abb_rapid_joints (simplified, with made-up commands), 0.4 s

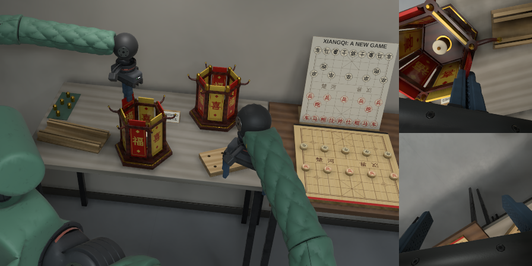R joints 150 79 -121 127 -65 106 -131, 499 -434 299, 0 0 -100, 0 100 0, 110. L joints 123 40 -113 106 114 -83 53, 731 146 220, 0 0 -100, 13 99 0, 3. Torso joints 462. Base. Camera -432 -790 1256, 68 37 -63, 51 -86 4
T_ROB_R: MoveAbsJ [150.4,79.0,-121.2,127.4,-64.6,106.1,-131.1], v10, fine, tool0;
T_ROB_R: g_MoveTo 110.0;
T_ROB_L: MoveAbsJ [123.2,39.8,-113.0,106.5,113.5,-82.6,52.6], v10, fine, tool0;
T_ROB_L: g_MoveTo 2.8;
Set_torso [462.2];
Set_base [0.0,0.0,0.0];

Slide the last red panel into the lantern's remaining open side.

T_ROB_L: MoveAbsJ [122.6,39.9,-113.1,106.8,112.9,-82.1,52.9], v30, fine, tool0;
T_ROB_L: g_MoveTo 0.0;
Set_base [0.0,-0.1,0.0];
